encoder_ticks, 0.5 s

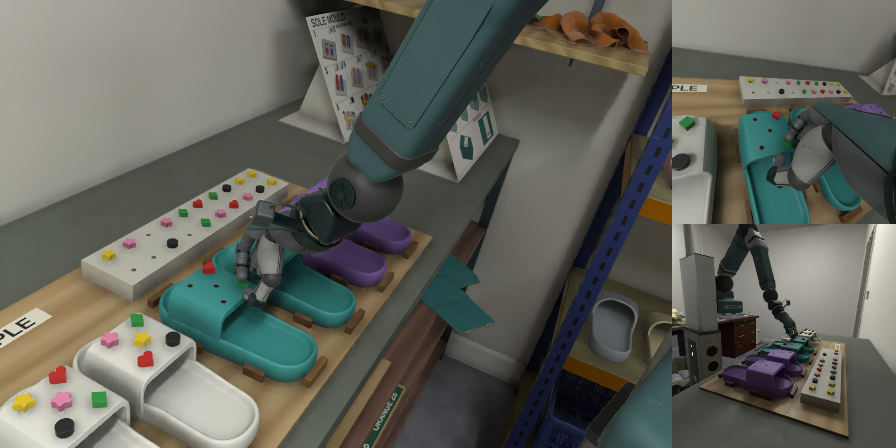R joints 85 38 122 -16 35, 137 -512 76, 35 -5 -93, -38 -92 -10, 11, tips 17 27 106, 19 64 103, 7 43 74. Torso joints 706. Base. Camera 496 -75 518, -66 -57 -50, -71 68 16
3014,2476,3436,1867,2449,11,17,27,106,19,64,103,7,43,74,706,0,0,2048

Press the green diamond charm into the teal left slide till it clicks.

3015,2456,3447,1855,2443,15,17,27,106,15,71,110,7,44,73,705,0,0,2048
